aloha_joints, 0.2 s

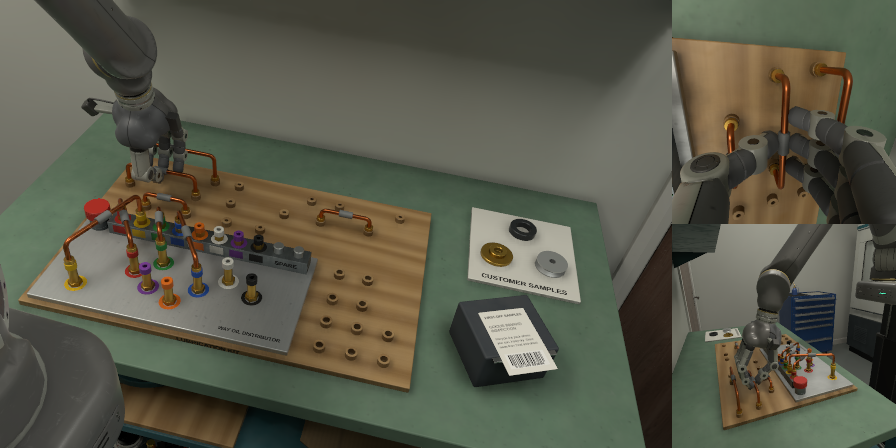R joints -32 54 -21 92 25 26 -16, 700 176 74, 27 2 -96, 96 6 27, 8, tips 0 -17 176, 30 12 178, 0 15 179, -30 12 178. Torso joints 926. Base. Camera -120 -318 758, 75 13 -65, 26 -96 9
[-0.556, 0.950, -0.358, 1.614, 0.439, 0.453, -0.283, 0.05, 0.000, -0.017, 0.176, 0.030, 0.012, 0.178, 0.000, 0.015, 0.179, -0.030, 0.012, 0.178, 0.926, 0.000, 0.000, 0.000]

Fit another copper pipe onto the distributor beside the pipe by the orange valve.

[-0.561, 0.935, -0.365, 1.619, 0.431, 0.464, -0.282, 0.00, 0.000, -0.006, 0.172, 0.030, 0.006, 0.176, 0.000, 0.008, 0.177, -0.030, 0.008, 0.177, 0.927, 0.000, 0.000, 0.000]
